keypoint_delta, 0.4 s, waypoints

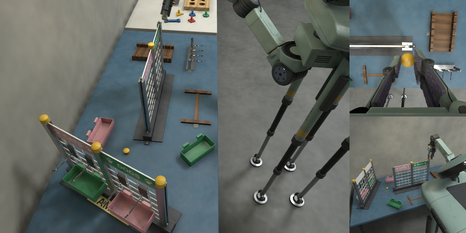R -46 536 1127, -26 97 3, 11 0 99, 26. Base. Camera 931, 0 75 66, 100 0 0

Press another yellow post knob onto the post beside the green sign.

R493502499502500527496500475 B500500500
